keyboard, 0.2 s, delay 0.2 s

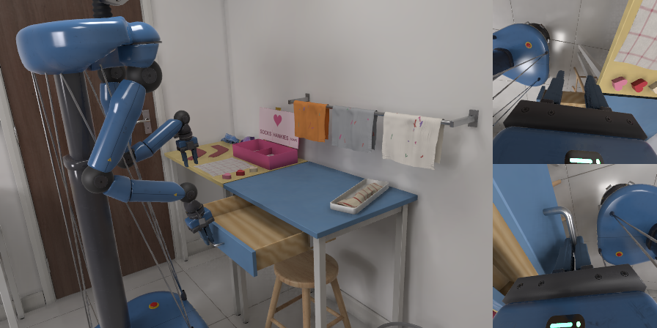R -198 718 1404, 24 96 15, -81 28 -51, 10. L -307 535 1868, 8 100 4, 85 -9 51, 40. Base. Camera 1431, -2 29 96, 100 7 0

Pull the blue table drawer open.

R> a4 s3 x9
